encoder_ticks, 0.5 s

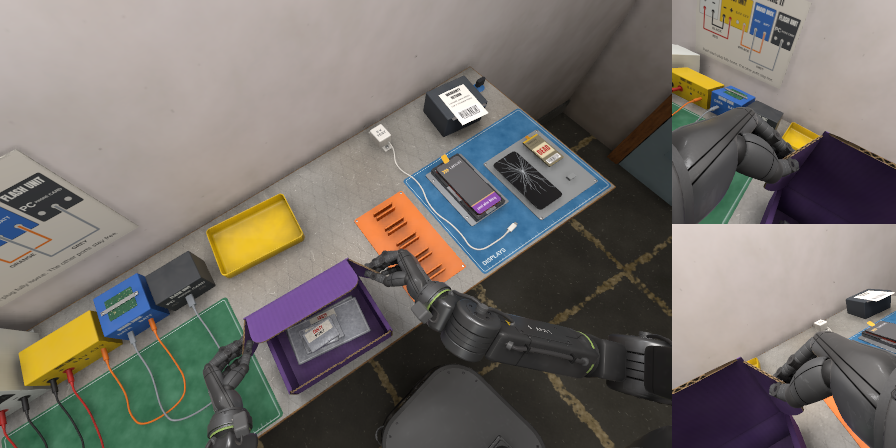R joints -5 14 -33 124 -34 -59 116, 482 -77 180, 69 55 -47, 62 -78 0, 0, tips 13 30 104, 18 41 105, 3 42 104, -10 40 102, -23 40 92. L joints 25 59 -52 110 1 -22 132, 541 183 179, 38 -79 -47, -90 -43 0, 0, tips 14 -31 104, 18 -42 105, 4 -42 105, -11 -40 102, -23 -40 92. Torso joints 832. Base. Camera 341 44 808, 37 -20 -91, -67 -73 -11
1996,2210,1678,3458,1661,1382,3373,0,13,30,104,18,41,105,3,42,104,-10,40,102,-23,40,92,2329,2721,1459,3301,2060,1795,3546,0,14,-31,104,18,-42,105,4,-42,105,-11,-40,102,-23,-40,92,832,0,0,2048

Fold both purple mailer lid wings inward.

2065,2089,1604,3316,1436,1275,3552,0,14,46,98,17,32,102,3,41,103,-11,40,102,-23,41,92,2218,2526,1560,3344,1845,1530,3634,0,15,-47,98,17,-37,103,4,-41,105,-10,-38,101,-23,-40,92,831,0,0,2048
